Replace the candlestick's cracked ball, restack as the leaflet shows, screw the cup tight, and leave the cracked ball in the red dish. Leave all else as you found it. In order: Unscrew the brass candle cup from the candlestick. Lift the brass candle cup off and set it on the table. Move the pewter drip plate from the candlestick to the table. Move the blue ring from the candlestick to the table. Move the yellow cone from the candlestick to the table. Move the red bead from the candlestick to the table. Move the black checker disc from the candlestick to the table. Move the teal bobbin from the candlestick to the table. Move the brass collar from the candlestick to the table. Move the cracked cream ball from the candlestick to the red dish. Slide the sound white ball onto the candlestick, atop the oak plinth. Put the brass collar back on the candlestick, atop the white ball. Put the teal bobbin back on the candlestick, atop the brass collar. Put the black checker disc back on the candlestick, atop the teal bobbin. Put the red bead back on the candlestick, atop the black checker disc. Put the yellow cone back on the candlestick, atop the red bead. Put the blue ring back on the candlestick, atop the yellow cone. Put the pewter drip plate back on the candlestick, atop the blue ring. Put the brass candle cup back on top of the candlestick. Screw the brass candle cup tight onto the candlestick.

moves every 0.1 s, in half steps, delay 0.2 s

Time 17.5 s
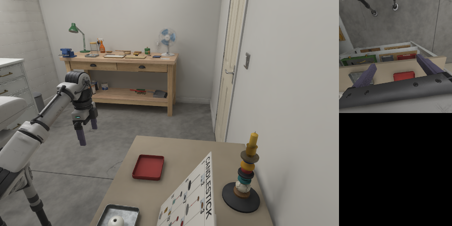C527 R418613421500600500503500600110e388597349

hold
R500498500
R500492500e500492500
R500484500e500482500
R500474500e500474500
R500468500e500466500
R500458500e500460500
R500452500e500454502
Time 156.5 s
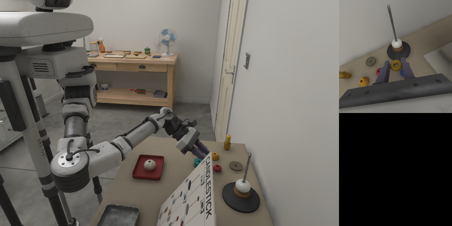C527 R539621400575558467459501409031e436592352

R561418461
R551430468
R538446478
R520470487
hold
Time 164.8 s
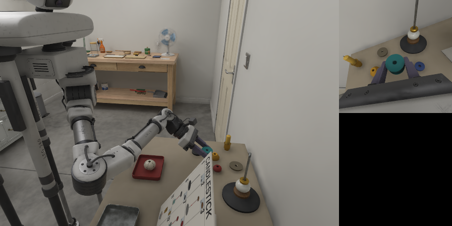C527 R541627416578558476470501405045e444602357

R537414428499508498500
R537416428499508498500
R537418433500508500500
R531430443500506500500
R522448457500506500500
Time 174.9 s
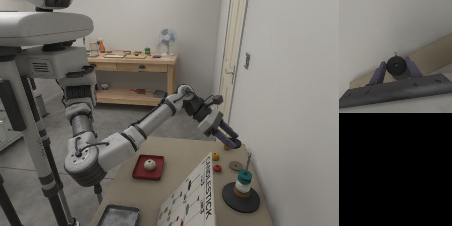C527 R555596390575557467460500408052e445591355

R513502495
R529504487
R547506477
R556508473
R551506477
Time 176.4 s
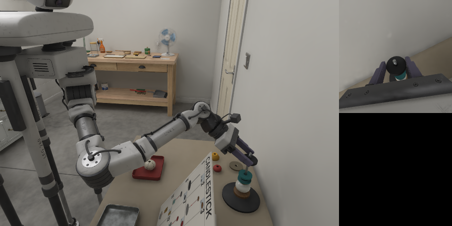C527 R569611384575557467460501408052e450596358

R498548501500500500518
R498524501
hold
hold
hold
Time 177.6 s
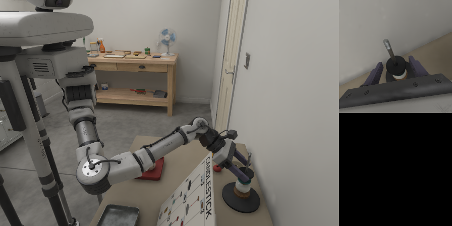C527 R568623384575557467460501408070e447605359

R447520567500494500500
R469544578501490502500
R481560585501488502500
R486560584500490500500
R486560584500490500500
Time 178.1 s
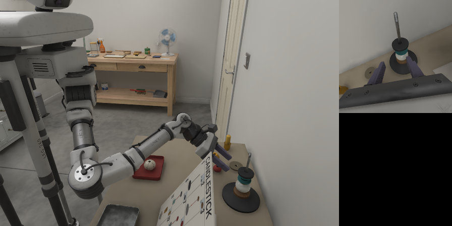C527 R555626398577557471464501407057e442609359

R487558579500490500500
R489548565500490500500
R491536548500492500500
R494518528
hold
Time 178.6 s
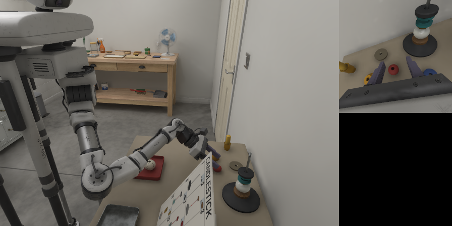C527 R552640418579557478472501404057e445617365

hold
hold
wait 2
R507518496
R515536494
R520546494
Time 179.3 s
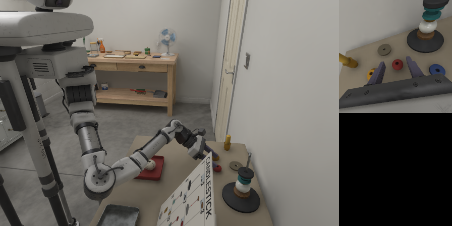C527 R551643421579557479474501403057e446618366

R517542493
R509528495
R504510498
hold
R500500500500500500460
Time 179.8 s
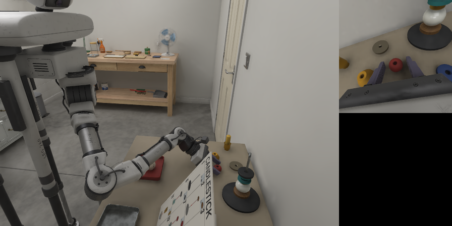C527 R555652420579557479474501403057e445621367

R500500500500500500460
R500500500500500500460
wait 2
R500500500500500500460
R500500500500500500490
R500500500500500500490
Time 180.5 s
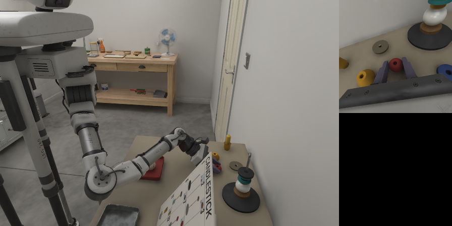C527 R555652420579557479474501403036e445621367

R500500500500500500490
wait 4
R500478500
R501454497e508486494
R501426488500502500500e511474487
R501412477500504500500e511464483
R502406461500506500500e507456478
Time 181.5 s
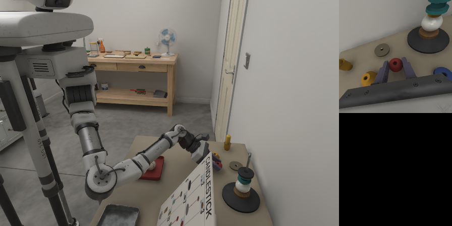C527 R555646420579557479474501404036e446619367

R504408448500508500500e501454477
R504410439500508500500e497454477
R504412439500508500500
R502412440500508500500
R502412440500508500500
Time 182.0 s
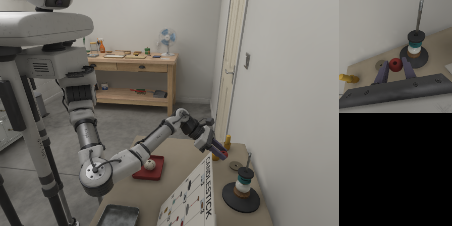C527 R555623408578557474468501405036e447609361

R504412439500510500500
R504416444500510500500
R503430453
R501448463500504500500
R500470479
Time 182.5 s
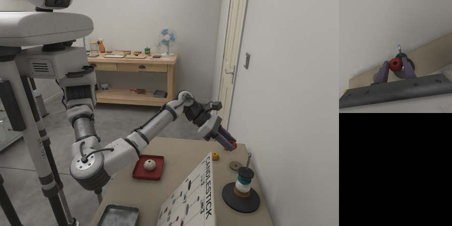C527 R556601393576558469461501408036e447597357

hold
hold
hold
hold
R512502493
R529504487
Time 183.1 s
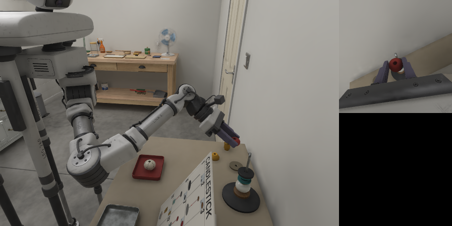C527 R556596390575558468460501408036e446593355

R546506480
R551508477
R548506479
R536506483
R520510491
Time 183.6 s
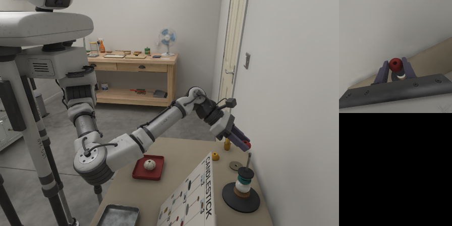C527 R565597385575558468460501408036e450592357

R507516496
R500520500
R497524499
R500540500
R500558500
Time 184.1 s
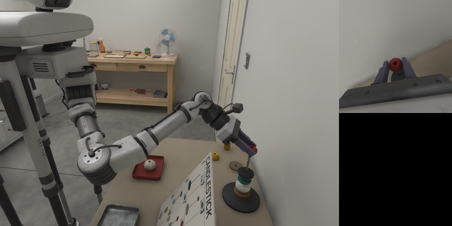C527 R569601384575557468460501408036e452593358

R500574500
R500576500
R500562500
R500542500500502500517
R498522501
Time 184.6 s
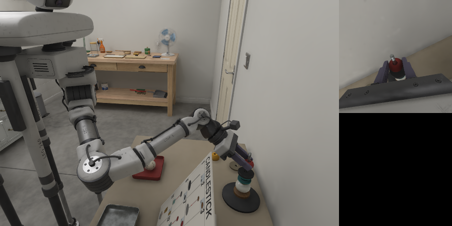C527 R569617384575558468460501408036e449602359

hold
hold
hold
hold
hold
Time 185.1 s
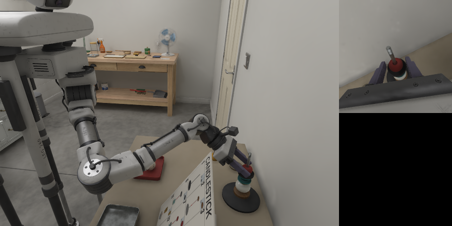C527 R569620384575558467459501409053e448605360

hold
R480494509
R458488522500498500513
R437490544
R435502566500496500500
R454524588498492501500
R478542600500490500500
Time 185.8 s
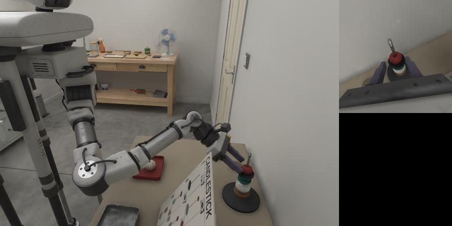C527 R563619387575557468460501408053e444606359

R491554607500490500500
R493556606500490500500
R493554606500488500500
R492554604501488502500
R492552604501488502500
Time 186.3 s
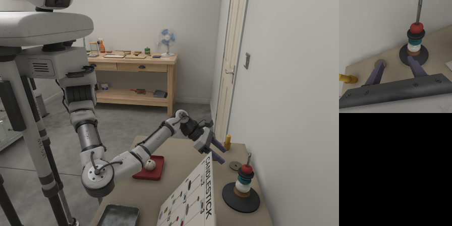C527 R555628413578557474467501405066e448613364

R492550600500488500500
R495542584500490500500
R495534564500494500500
R496518536500496500500
hold
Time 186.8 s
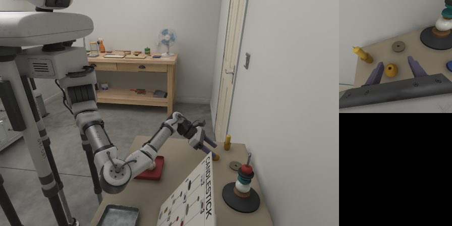C527 R553641438580558482477501403066e457619373

hold
hold
hold
R508518498
R516534496e495516507
R519544497
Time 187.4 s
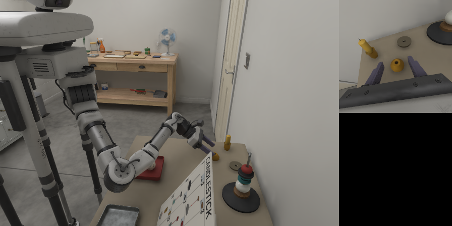C527 R552643442580558483479501402066e459621375

R517542498
R511526499
R504510498
hold
R500500500500500500460
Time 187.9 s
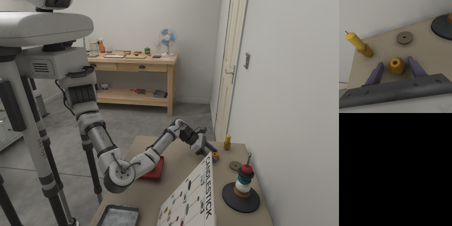C527 R556652441580558483478501402066e458624377

R500500500500500500460
R500500500500500500460
hold
R500500500500500500460
R500500500500500500490
R500500500500500500490
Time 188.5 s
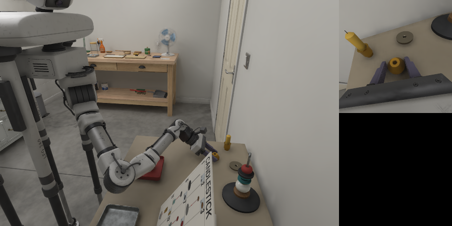C527 R556652441580558483479501402046e458624377

R500500500500500500490
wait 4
R500478500
R501452497
R500426482500502500500
R500416462500504500500
R500416439500508500500
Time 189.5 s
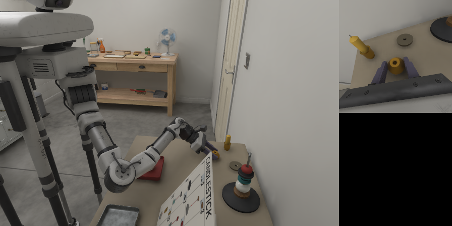C527 R556648441580558483479501402045e459622377

R499422426500508500500
R499426417500510500500
R498426415500510500500
R498428415500510500500
R499428417500510500500
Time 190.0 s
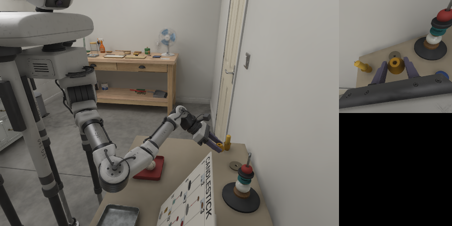C527 R556628426579558479473501404045e456613368

R499428417500510500500
R499428417500510500500
R499428417498510501500
R498430420500510500500
R498442436499508498500
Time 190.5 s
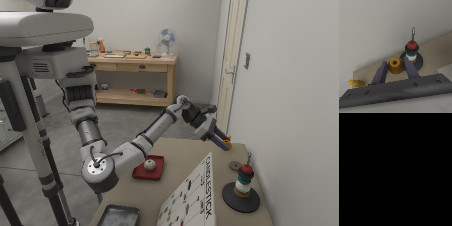C527 R555609405577558472465501406045e450603360

R499456451
R499476473
R499492489500502500500
hold
hold
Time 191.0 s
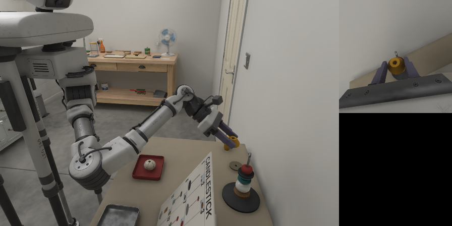C527 R555597391575557468460500408045e446596356

hold
R515502494
R531504486
R550506478
R557506475
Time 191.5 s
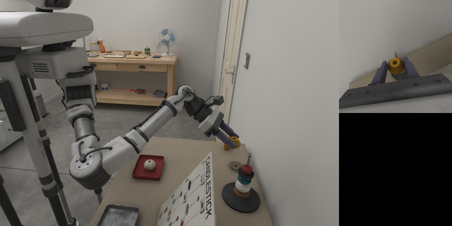C527 R557597389575557467459500409045e447596356

R553504476
R542504480
R523510488
R507518496
R501524502
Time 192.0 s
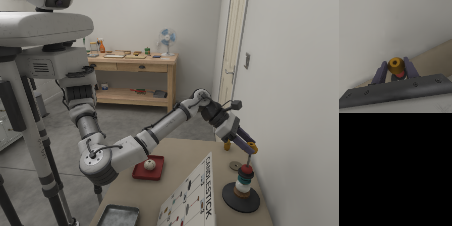C527 R569598384575557467459501409045e452595359

R499530503
R500548500
R500564500
R500562500
R500548500500500500517
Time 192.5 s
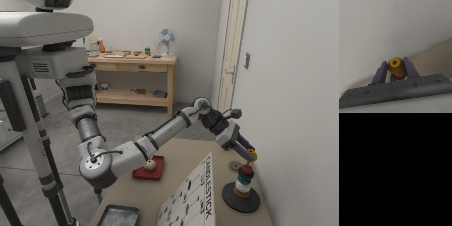C527 R569607384575557467459501409045e451599359

R500526500
hold
hold
hold
hold
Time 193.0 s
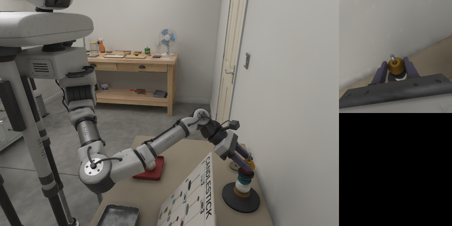C527 R569615384575557467459501409048e449604360

hold
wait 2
R481494508
R461490516500500500496
R437492526
R423504534
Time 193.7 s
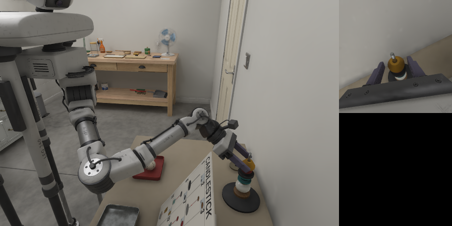C527 R567614385575557467460501409062e449604360

R425534533e452540498
R434564528501500502500e448552505
R440582523e444556509
R441584522
R444584523
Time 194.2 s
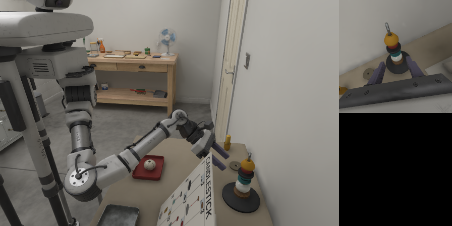C527 R550622392575557467460501409058e438611359

R446580522
R456566519
R466548513
R483528507
hold
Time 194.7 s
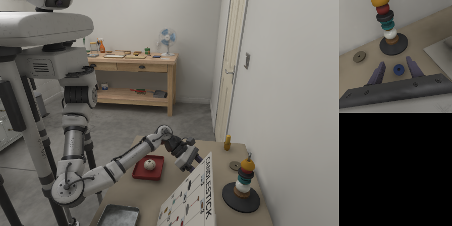C527 R537640397575557467459501409058e424623362

R500502500
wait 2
R505516497
R511534494e496514509
R513544491e494518510
R512542493e496514509
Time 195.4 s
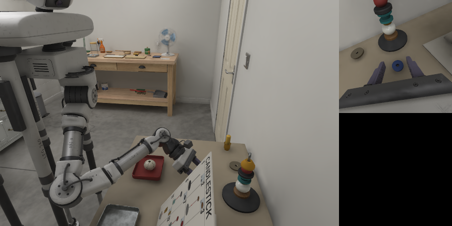C527 R535644398575557467459501409058e421624362

R509526495
R504510498
hold
R500500500500500500460
R500500500500500500460
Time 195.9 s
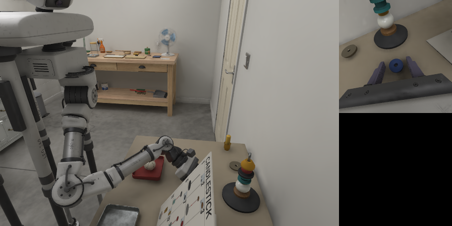C527 R538652396575558467459501409058e421627364

R500500500500500500460
hold
R500500500500500500460
R500500500500500500463
hold
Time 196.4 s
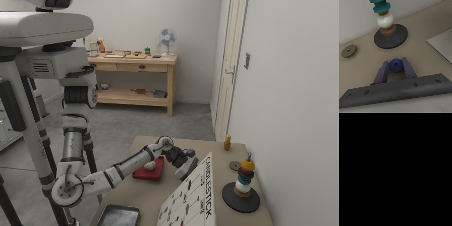C527 R538652396575558467459501409037e421627364

hold
R501474502
R503446501
R512416496
R520400491
R534392487e551456482
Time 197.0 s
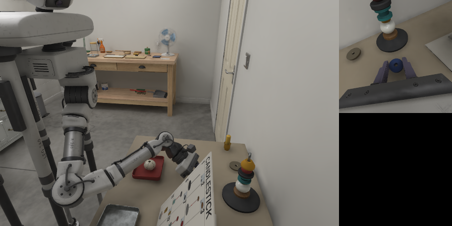C527 R538645396575558467459501409037e422625363

R542392485e556454486
R545394483
R545394483
R545394483
R543396484
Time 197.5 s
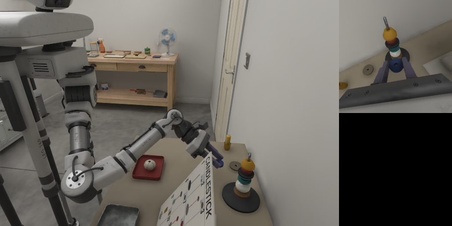C527 R547618393575558467459501409037e435613359

R535412486
R527434490
R515464494
hold
hold
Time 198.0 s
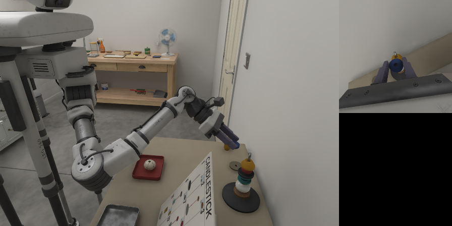C527 R556598390575558467460500409037e447599357

R500500500
hold
R508502498
R519504492
R533506485
R545506478
R549506477
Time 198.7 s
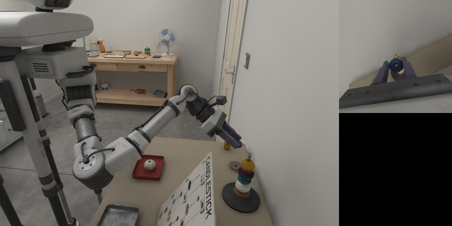C527 R558596389575557467460500409037e448597358

R543504482
R527506488
R512512496
R502518499
R500518500
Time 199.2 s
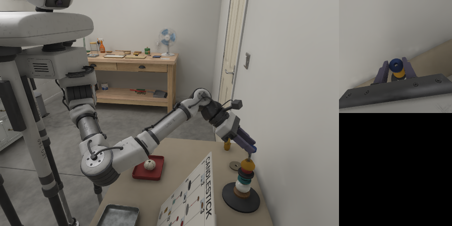C527 R569598384575558467460500409037e453596359

R500524500
R500532500
R500536500
R500534500
R500524500500500500517
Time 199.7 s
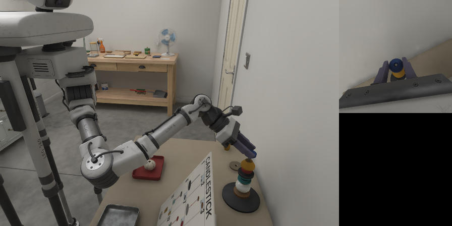C527 R569603384575557467459501409037e452599360

hold
hold
hold
hold
hold
